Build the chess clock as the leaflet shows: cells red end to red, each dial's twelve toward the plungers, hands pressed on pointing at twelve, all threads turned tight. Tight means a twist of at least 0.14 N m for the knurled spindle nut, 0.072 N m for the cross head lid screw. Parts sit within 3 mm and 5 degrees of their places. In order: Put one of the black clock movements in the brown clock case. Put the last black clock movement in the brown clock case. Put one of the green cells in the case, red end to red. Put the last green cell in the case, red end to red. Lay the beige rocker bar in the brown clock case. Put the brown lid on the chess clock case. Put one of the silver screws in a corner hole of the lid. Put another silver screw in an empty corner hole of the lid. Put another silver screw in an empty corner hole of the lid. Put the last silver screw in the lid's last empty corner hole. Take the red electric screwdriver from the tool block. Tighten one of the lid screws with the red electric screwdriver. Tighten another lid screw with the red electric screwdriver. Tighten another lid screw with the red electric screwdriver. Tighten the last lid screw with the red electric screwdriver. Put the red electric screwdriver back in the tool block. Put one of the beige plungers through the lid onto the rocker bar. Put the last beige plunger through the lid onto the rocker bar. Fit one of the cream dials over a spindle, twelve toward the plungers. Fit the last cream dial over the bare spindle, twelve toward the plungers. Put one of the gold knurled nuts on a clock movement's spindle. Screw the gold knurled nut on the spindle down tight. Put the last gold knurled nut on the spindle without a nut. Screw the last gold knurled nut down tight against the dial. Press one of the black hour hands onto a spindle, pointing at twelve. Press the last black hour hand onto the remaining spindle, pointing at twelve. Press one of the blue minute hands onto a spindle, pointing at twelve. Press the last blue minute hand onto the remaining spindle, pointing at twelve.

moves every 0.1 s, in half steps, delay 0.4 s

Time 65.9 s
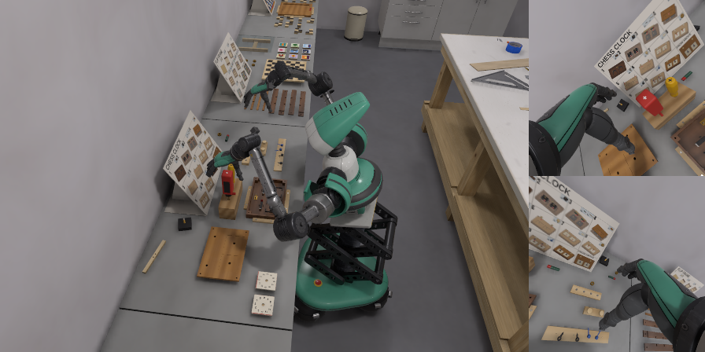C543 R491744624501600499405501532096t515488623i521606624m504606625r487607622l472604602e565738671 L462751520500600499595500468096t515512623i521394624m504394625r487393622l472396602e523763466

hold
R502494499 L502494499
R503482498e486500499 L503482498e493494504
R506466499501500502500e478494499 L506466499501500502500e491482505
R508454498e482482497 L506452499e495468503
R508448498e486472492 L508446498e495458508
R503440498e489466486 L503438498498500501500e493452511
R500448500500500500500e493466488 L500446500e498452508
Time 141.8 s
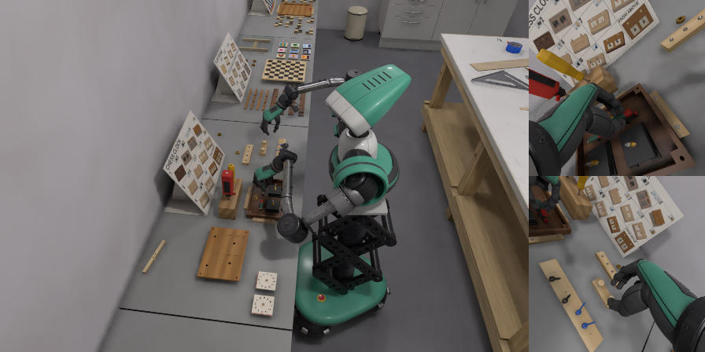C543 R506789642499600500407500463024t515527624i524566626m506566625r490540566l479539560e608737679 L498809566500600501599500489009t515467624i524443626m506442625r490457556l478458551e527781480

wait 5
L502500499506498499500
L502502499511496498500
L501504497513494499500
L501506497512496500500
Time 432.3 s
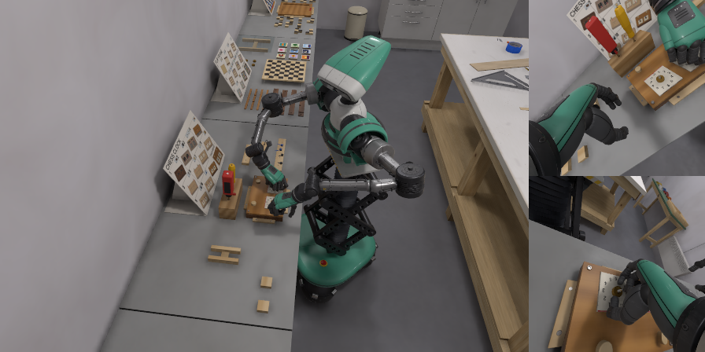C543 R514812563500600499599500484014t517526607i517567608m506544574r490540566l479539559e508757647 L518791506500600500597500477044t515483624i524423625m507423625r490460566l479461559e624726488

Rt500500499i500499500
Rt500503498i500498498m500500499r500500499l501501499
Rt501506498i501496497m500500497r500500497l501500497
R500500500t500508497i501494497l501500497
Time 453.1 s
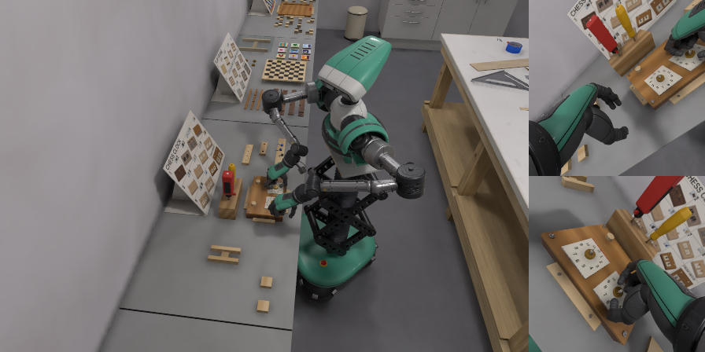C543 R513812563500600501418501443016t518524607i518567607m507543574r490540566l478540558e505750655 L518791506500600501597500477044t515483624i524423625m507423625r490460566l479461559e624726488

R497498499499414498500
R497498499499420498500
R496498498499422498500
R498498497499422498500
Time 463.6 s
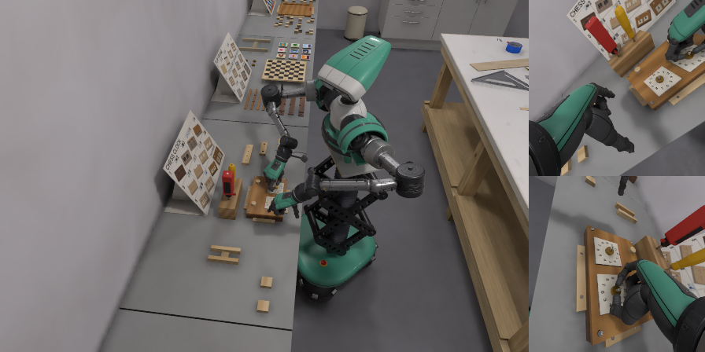C543 R512811564500600500437500422007t515532607i520562607m506545563r490543556l478542551e505754666 L518791506500600500597500477071t515512623i515395624m506457577r490460566l479461559e624726488

hold
hold
R501502497500504500500t507519490i501483490
R500502496t503508497i500493497
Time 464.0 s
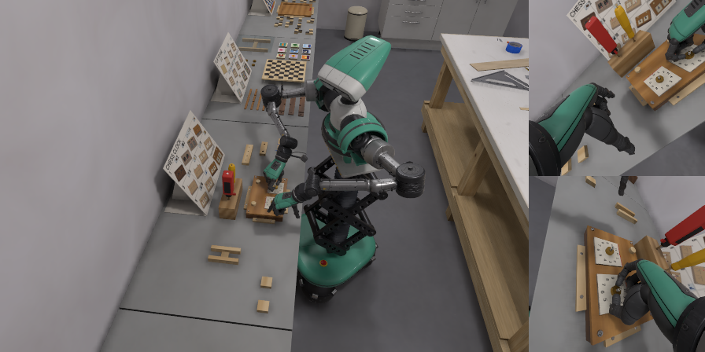C543 R512811564500600500438500422007t517531607i520562608m506545563r490543556l478542551e505754666 L518791506500600500597500477072t515513623i515395624m506457574r490460566l479461559e624726488

Rt500499500i500501500
R501498497501500502500t500499500 L499502503t500497501i500503501
R500478500t500498500i500503500 L500504523500506500500t500492502i500508502
R496452509t500497500i500503500 L500508554500512500500t500489501i500512501
R488434545t500494501i499506500m500499503r500498502l500499502 L502512591500524500500t500489500i500510500
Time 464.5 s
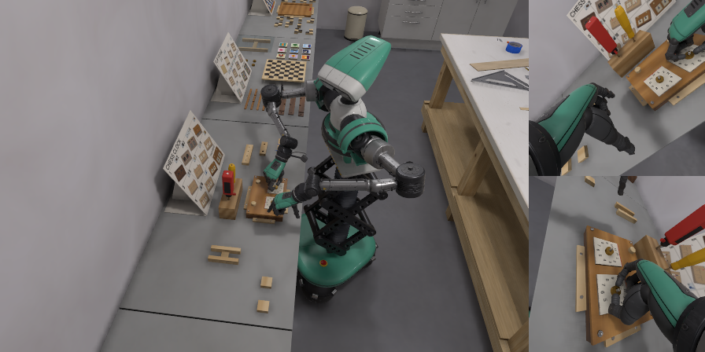C543 R512811564500600500437500423008t516531607i520562608m506545563r490543556l478542551e505754666 L518791506500600500597500477072t515513623i515395624m506457574r490460566l479461559e624726488

R479432588t500496500i498505500m500498507r500499504l500499503e505460593 L502516618500534500500t500491498i500506498
R472442618m500498507r500497505l501497504e520462628 L501516635499542498500t500491493i500508490
R467454633i498501500m500500507r500499506l501499505e538470643 L501516643499548498500t500488486i500512482
R465464639501500497500m500500505e560478651 L501516643500550500500t501489485i501510485
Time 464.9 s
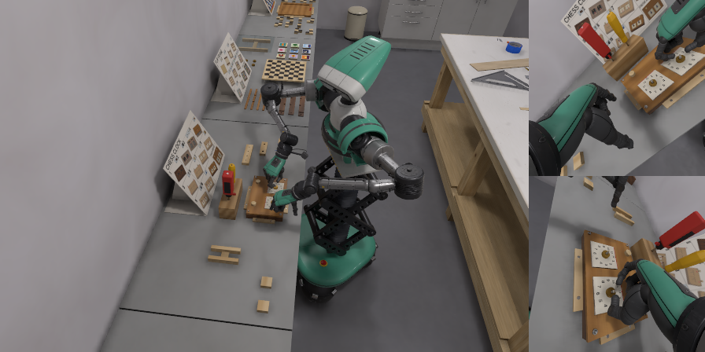C543 R511803567499600500437500422014t517527607i520566608m506545563r490542556l478541551e505750670 L518793516500600501595500468053t515501625i515408626m506457574r490460566l479461559e621728487

R466474640501502497500r500501503l500500503e579484648 L502518642500550500500t501490489i501509492
R466476640502504499500r500500502 L502516642500546500500t501488495i501510498
R467482642502508499500r500500502l500500502 L503516643500540500500i501511499
R467486645502514499500 L501516643500528500500t501491500i501505500e375594544
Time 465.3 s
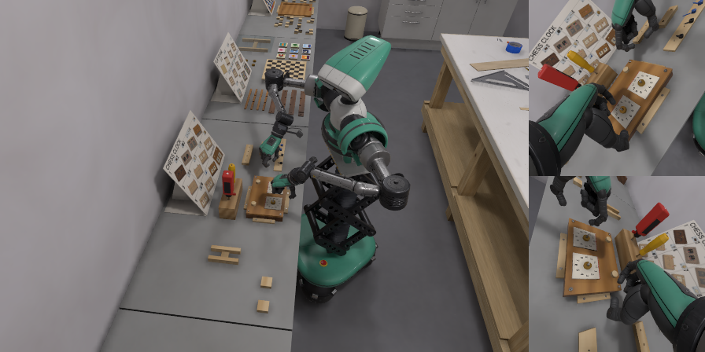C543 R504793597500600499437499423016t517525607i517569608m506543573r490540563l479540557e512744698 L519797549500600500577500436030t516485610i516423609m506457574r490460566l479461559e607741483

R465488646502518499500 L501518643500518500500t500499500i500501500e375582560
R467492645502520499500 L501520643t499503499i500502499m500500499r500500499l500499499
R467496642502520499500 L501522643t500503499i500502500m500499500r500500501l501500500
R468500632500518500500 L501522643t500497500
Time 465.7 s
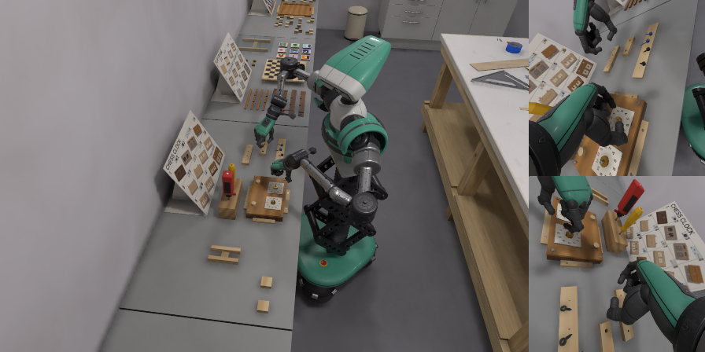C543 R498789622499600500432499426016t517525607i517569608m506543574r490541566l478539559e534742724 L519800575501600500560499420014t517474607i517433608m506457574r490460566l479461559e583763488

R471504621500514500500 L501524640t501496500m500500501r500500501l500500501
R479506592502510499500 L501528631
R487506562502506499500 L501532617t500499499i500503499m500500499r500500499l500500499
R493504530 L501530586t500499500i500501500m499500500l501500500
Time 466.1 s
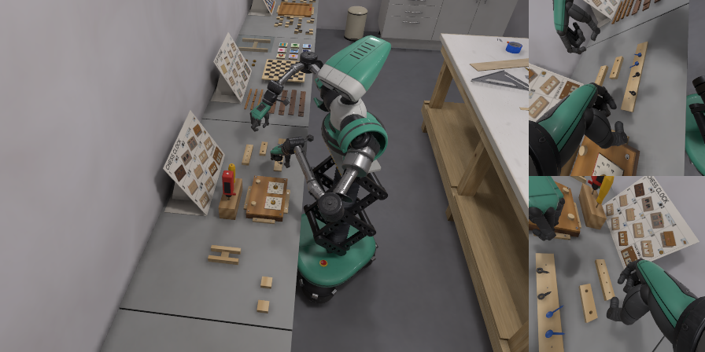C543 R491788654499600500422499437016t517525607i517569608m506543574r490541566l478539560e560741735 L520804608501600500556499417014t517474606i517435608m506456574r490460566l479461560e559777507

L501524556501500502500t500499500i500502500m500500499
L500514526i500499500m500500501
L501506509i500499500
hold
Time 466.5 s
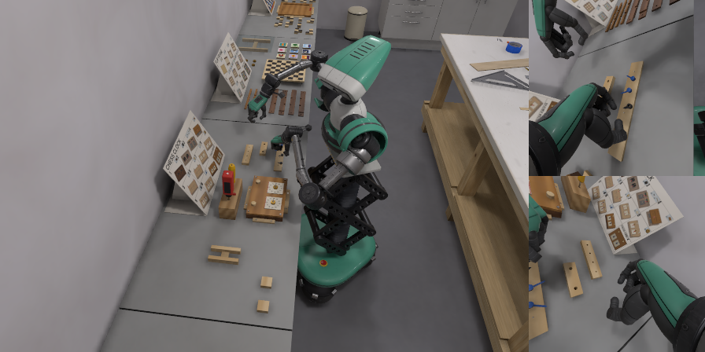C543 R488789665500600500420500440016t517525607i517569608m506543574r490541566l478539560e569740737 L520810629501600499556499417010t517472606i518436607m506456574r490460566l479461559e547784527

hold
hold
L497514499505498504500
L496526498510498508500
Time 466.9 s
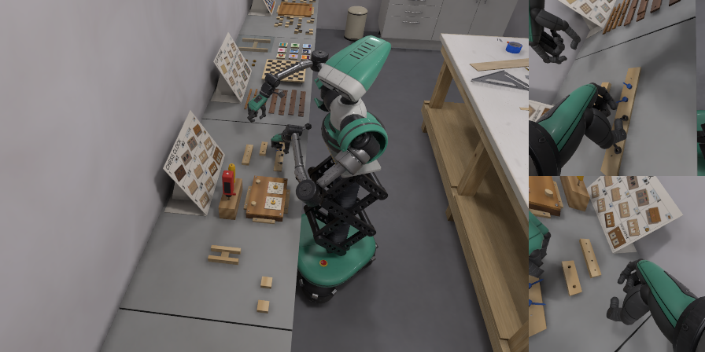C543 R488789665500600500420500440016t517525607i517569608m506543574r490541566l478539560e569740737 L520812632500600500556500417010t517471606i518435608m506456575r490460566l479461560e547785531

L498532497511500507500
L499530498508500505500
L500530500
L501528502e506504494
L500516500
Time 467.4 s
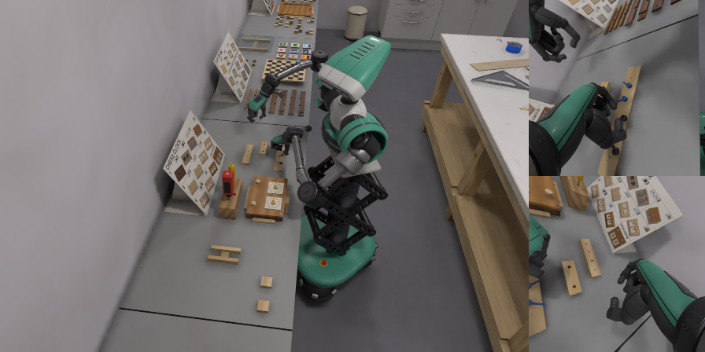C543 R488789665500600500420500440016t517525607i517569608m506543574r490541566l478539560e569740737 L520815632497600504557505418010t517471606i518435608m506456575r490460566l479461560e550788528

L499508498
hold
Lt501501502
Lt500499502i500502500
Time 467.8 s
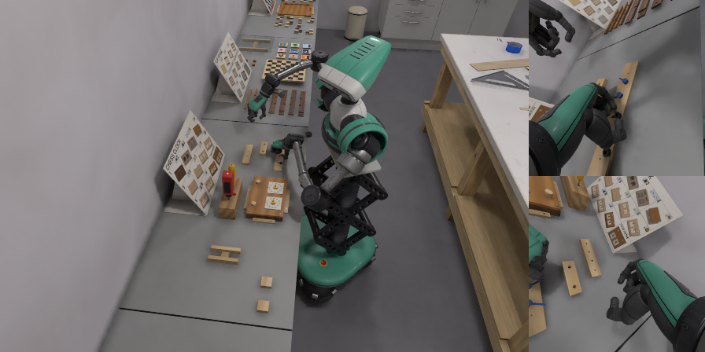C543 R488789665500600500420500440016t517525607i517569608m506543574r490541566l478539560e569740737 L520820632495600506557508418010t517470605i518435608m506456575r490460566l479461560e552789526

L499504498t500497502i500505501
L497502499t500496501i500505500
L497502499i500505500
Li500504500
Lt500498501
Lt500502500i500501499m500500499
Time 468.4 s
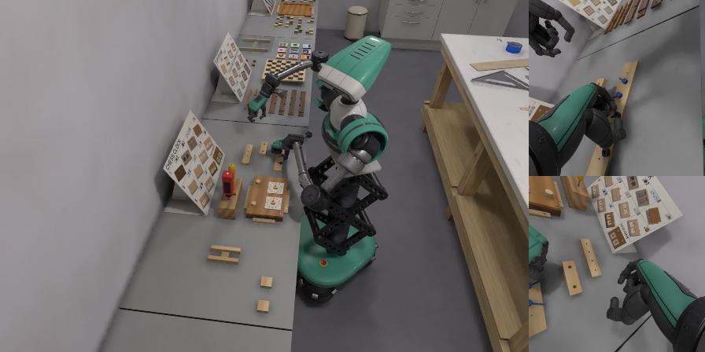C543 R488789665500600500420500440016t517525607i517569608m506543574r490541566l478539560e569740737 L520820632495600506557508418005t517468606i518439608m506456575r490460566l479461560e552789526

Lt500501500i500502499m500500497r500500498l500500498
Lt501500500i501503499r500500497
Lm500500497l500500498
Lt500499500m500500497r500499498l500499498
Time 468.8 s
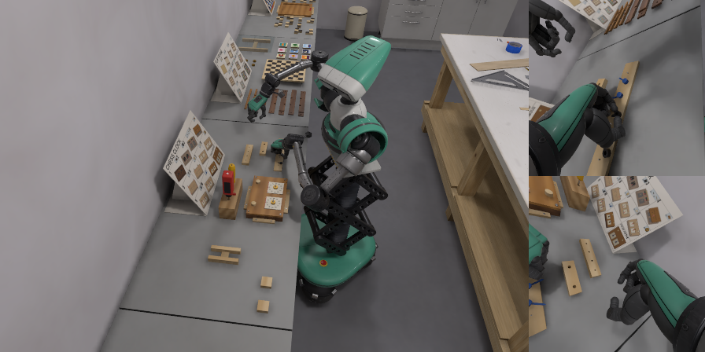C543 R488789665500600500420500440016t517525607i517569608m506543574r490541566l478539560e569740737 L520820632495600506557508418002t517466606i518441608m506456574r490460566l479461560e552789526

hold
hold
L500500500
hold
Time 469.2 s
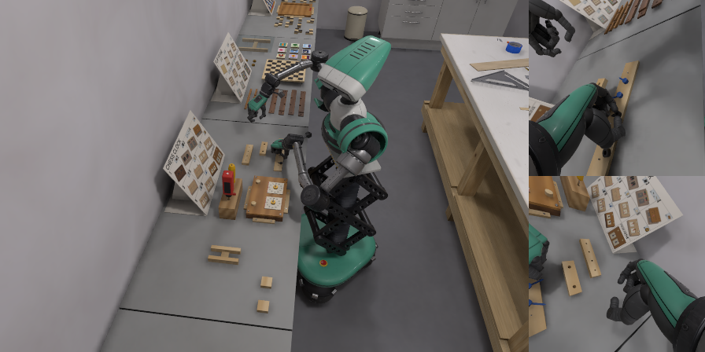C543 R488789665500600500420500440016t517525607i517569608m506543574r490541566l478539560e569740737 L520820632495600506557508418002t518466606i519442608m506456570r490459563l479460557e552789526

hold
hold
hold
L500498500
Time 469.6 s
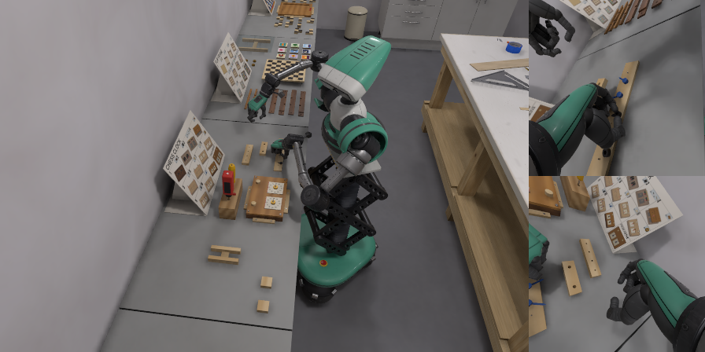C543 R488789665500600500420500440016t517525607i517569608m506543574r490541566l478539560e569740737 L520820632496600506557508418002t518466606i519442608m506456569r490459562l479460556e552789526

L500496500
L500492500
L500490500
L500486500
L500482500
L503476501
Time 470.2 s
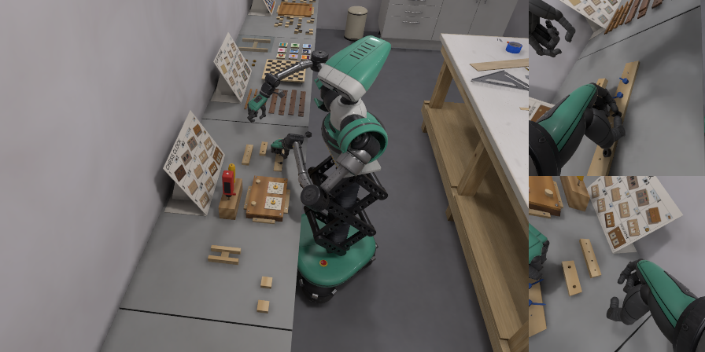C543 R488789665500600500420500440016t517525607i517569608m506543574r490541566l478539560e569740737 L520819632496600506557508418002t518466606i519442608m506456569r490459562l479460556e552789527

L501472494
L496466470500504500500
L489464436500508500500
L486466401500514500500
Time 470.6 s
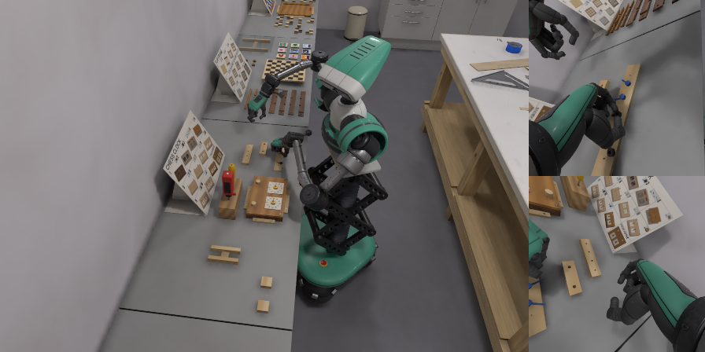C543 R488789665500600500420500440016t517525607i517569608m506543574r490541566l478539560e569740737 L520816632496600506557508418002t518466606i519442608m506456569r490459562l479460556e551788527

L484470378502520499500
L483476369502526499500
L482480368500530500500
L480486367499530498500
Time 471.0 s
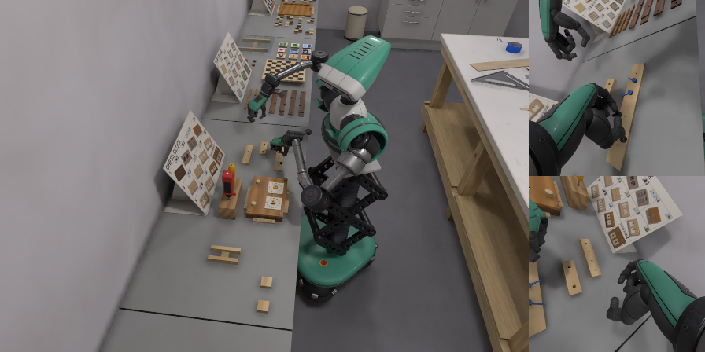C543 R488789665500600500420500440016t517525607i517569608m506543574r490541566l478539560e569740737 L518809621495600506552508415002t518466606i519442608m506456569r490459562l479460556e553782516

L480490367499526498500
L480496376501520497500
L484502390502516499500
L488506416
